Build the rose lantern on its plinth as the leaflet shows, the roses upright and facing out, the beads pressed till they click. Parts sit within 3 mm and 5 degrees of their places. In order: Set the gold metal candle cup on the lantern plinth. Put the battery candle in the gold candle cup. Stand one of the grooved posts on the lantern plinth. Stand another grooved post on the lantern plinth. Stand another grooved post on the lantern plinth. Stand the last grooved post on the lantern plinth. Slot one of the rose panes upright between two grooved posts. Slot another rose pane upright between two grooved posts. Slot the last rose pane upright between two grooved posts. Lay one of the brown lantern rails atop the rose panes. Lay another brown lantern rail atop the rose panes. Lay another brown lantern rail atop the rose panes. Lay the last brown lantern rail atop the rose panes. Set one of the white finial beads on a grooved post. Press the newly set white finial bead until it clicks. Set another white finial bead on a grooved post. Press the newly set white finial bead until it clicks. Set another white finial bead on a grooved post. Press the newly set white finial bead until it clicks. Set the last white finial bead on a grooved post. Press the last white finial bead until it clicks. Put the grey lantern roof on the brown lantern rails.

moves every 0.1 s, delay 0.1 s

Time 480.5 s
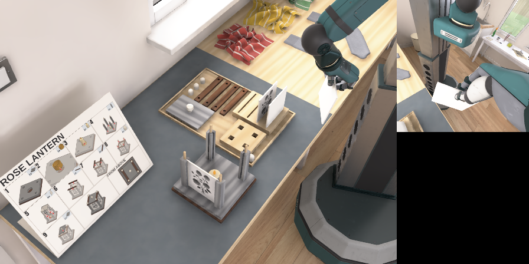C550 R598712472496594535597512480000t514538625i524550626m506555625e637603474

R507497493494487492500
R504498495496491494500
R502499497497495496500
R501499499499497498500
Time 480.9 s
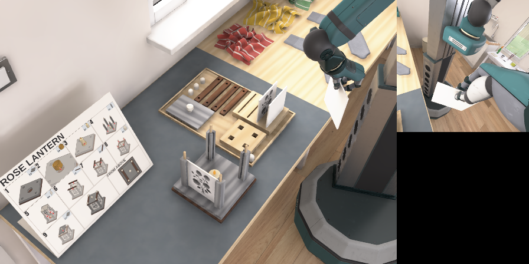C550 R601711469500596527600501496000t514538625i524550626m506555625e636604473

hold
R500500500500500500500
R500500500
R500499500t504515495i499498499
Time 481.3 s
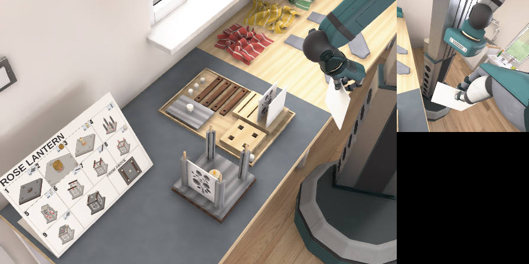C550 R601711469501596526600500498000t514538625i524550626m506555625e636604473

R500495501t504513495i499499499m500496498
R500493503500501501500t503511497m500497499
R499496509499503503500t503510497i500499499
R498500515498504504500t503509497i500499499m500498499
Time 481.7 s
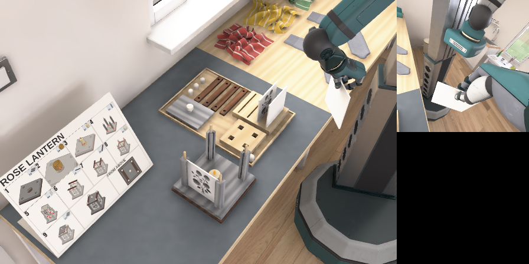C550 R601709469500597526600501496000t514538625i523551626m506555625e638602474

R498504514498504504500
R499505510499503503500t502508498
R500503504i500500499
hold
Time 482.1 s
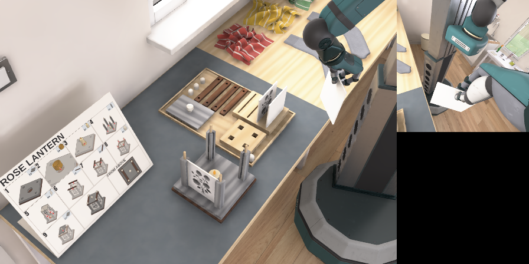C550 R600711475497597524599505491000t514538625i524550626m507555625e639602477

hold
Rt502507498
B504500497
B511500492
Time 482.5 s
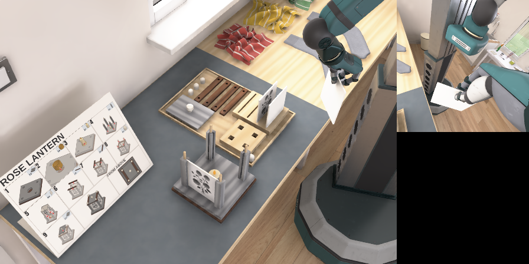C550 R600711475497597524599506491000t514538625i524550626m507555625e638602477

B519500485
B527499479
R499500499 B534499472
B541499468
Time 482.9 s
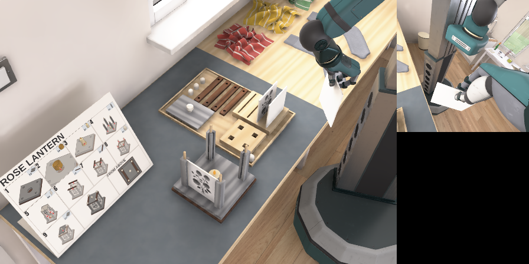C550 R596710471498597524599506486000t514538625i524550626m507555625e634602469

B548498464
B554498458
B560498454
B564497451
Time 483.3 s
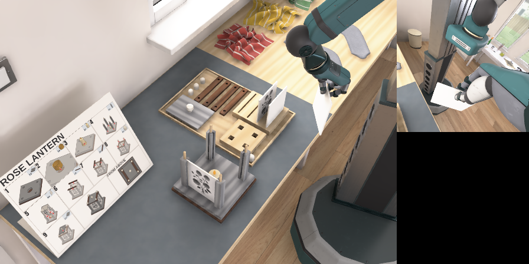C550 R587711461501597524597505475000t514538625i524550626m507555625e624602455

R500500500 B568497447
B570496446
B573496444
B575496443
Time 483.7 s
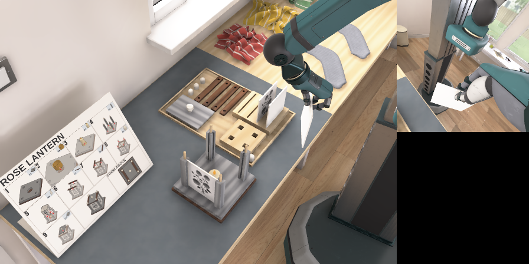C550 R574711450504597524592506460000t514538625i524550626m507555625e609602438

B575496444
B574496443
B572496444
B570496446
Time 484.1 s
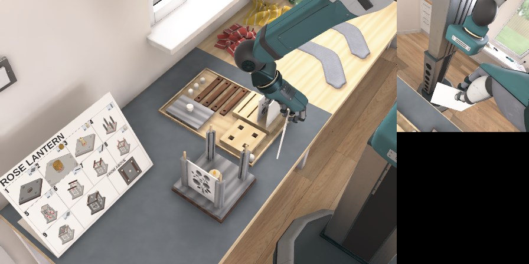C550 R556711440508597523584505446000t514538625i524550626m507555625e589602422

B567496449
B563497452
B558497457
B553498460
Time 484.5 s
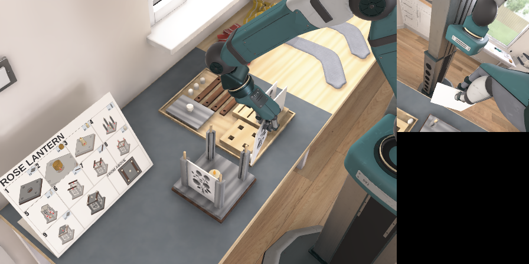C550 R540711434512597521575505434000t514538625i524550626m507555625e570602412

B547498465
B540498469
B532499475
B525499482
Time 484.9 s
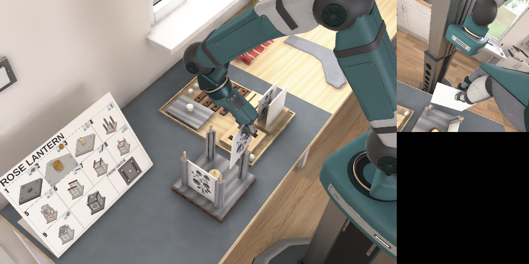C550 R528711431514597520567505426000t514538625i524550626m507555625e558602407

R501499500 B518499488
B510499492
hold
hold
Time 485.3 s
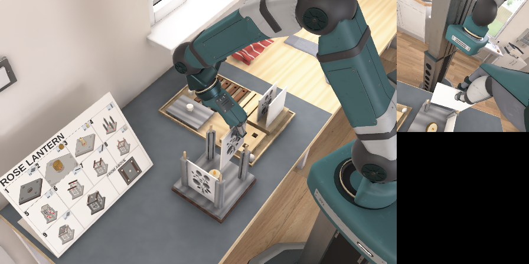C550 R524711430515597520566505425000t514538625i524550626m507555625e554602405

hold
hold
hold
hold
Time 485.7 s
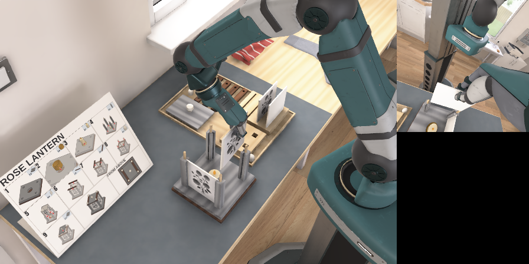C550 R524711430514597519565505425000t514538625i524550626m507555625e554602405

hold
hold
hold
R501504499500501499500 B500500500
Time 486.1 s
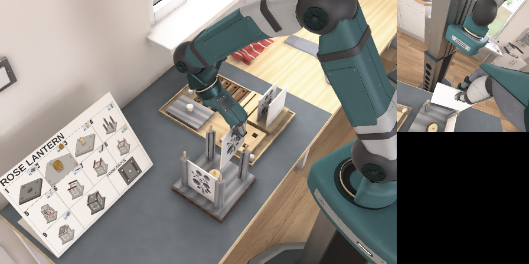C550 R524710430514597519565505424000t514538625i524550626m507555625e554602405

R502509499501502499500
R501516499501502499500
R501521499501502499500
R501520499
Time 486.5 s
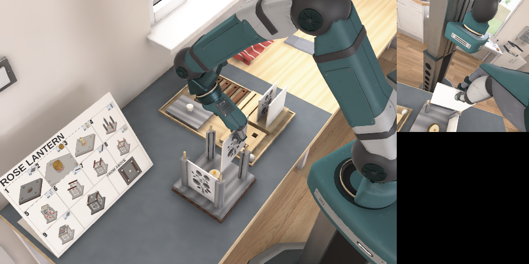C550 R525717430517596520563505423000t514538625i524550626m507555625e551604407

R500515500
R500509500
R500505500
R500503500
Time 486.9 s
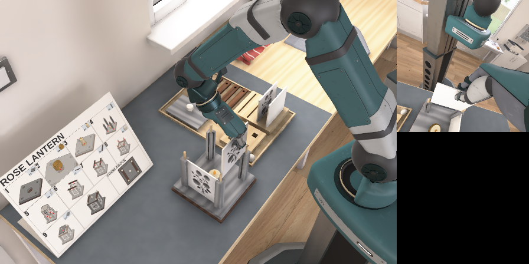C550 R525721430517596521563505423000t514538625i524550626m507555625e548606408

hold
hold
hold
R501501500
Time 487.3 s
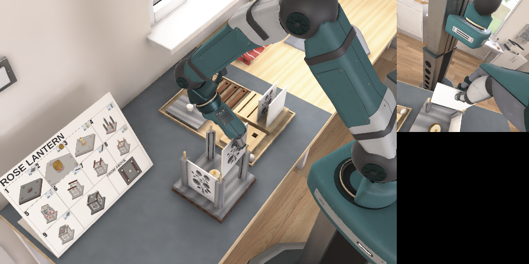C550 R525722430517596521563505423000t514538625i524550626m507555625e548606408

R501502500
R500504499
R500505499
R500505500
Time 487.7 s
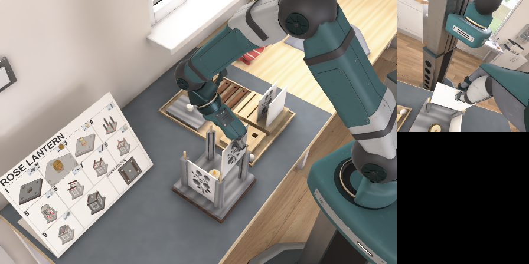C550 R525723430517596521563505423000t514538625i524550626m507555625e547607409

R500504500
R500502500
hold
hold
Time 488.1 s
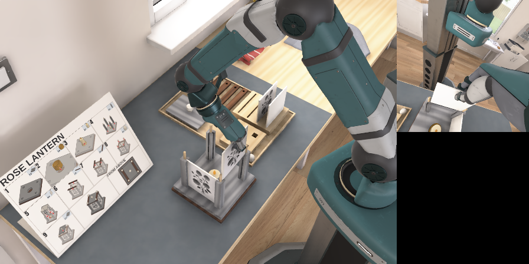C550 R525725430517596521563505423000t514538625i524550626m507555625e547607409

R500503500
R500507500
R500511500
R500513500
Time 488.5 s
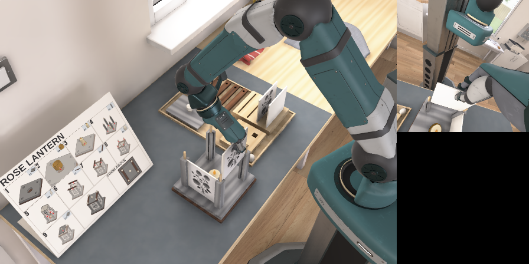C550 R525727430517596520563505423000t514538625i524550626m507555625e545609410

R500518500
R500521500
R500524500
R500525500
